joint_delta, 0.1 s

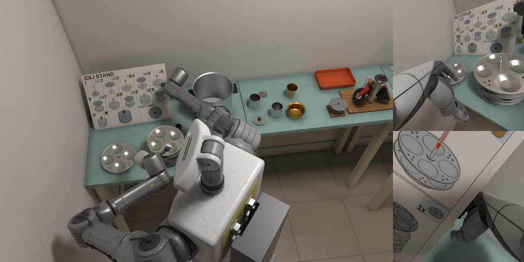R joints 28 35 0 57 8 -62 43, 682 -643 64, -1 1 -100, 68 -73 -1, 20, tips 14 25 134, 17 76 136, 7 47 80, -11 43 71. L joints 60 15 -90 112 16 -86 116, 486 -159 144, -1 -26 -97, -100 4 0, 60, tips 10 1 135, 16 -103 136, 7 -47 76, -11 -44 68. Torso joints 900. Base. Camera -208 413 1564, 35 -47 -81, -84 -54 -5

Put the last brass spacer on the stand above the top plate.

R511500495468498525500499t500499500i499500500m500500500r500500499 Lt500500500i500499500m500500500r500500500 B500500500
